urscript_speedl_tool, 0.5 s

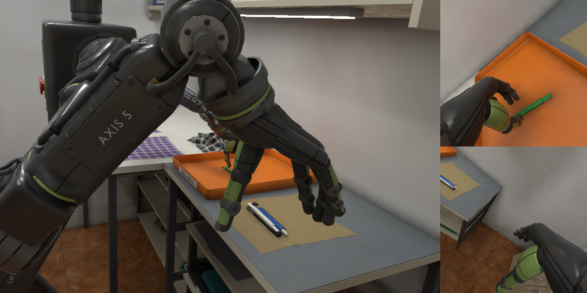R 73 199 384, 0 100 0, 91 0 41, 96, tips 15 -12 123, 21 106 124, 4 106 125, -13 107 122, -28 104 102. L 87 469 1279, 0 100 0, -90 0 -45, 28, tips 15 -25 124, 24 -69 126, 6 -68 125, -10 -40 66, -22 -39 59. Base. Camera 1318, 2 30 95, 100 -7 0

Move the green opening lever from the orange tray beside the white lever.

speedl(in_tool([0.000, 0.000, 0.000, 0.00, 0.00, 0.00]), a=5) # right
rq_move(0) # right
set_thumb([0.000, 0.000, 0.000]) # right
set_index([0.000, 0.000, 0.000]) # right
set_middle([0.000, 0.000, 0.000]) # right
set_ring([0.000, 0.000, 0.000]) # right
set_little([0.000, 0.000, 0.000]) # right
speedl(in_tool([-0.001, -0.002, 0.030, 0.00, 0.00, 0.00]), a=5) # left
rq_move(180) # left
set_thumb([0.000, 0.000, 0.000]) # left
set_index([0.000, 0.000, 0.000]) # left
set_middle([0.000, 0.000, 0.000]) # left
set_ring([0.000, 0.000, 0.000]) # left
set_little([0.000, 0.000, 0.000]) # left
set_base([0.000, 0.000, 0.000])
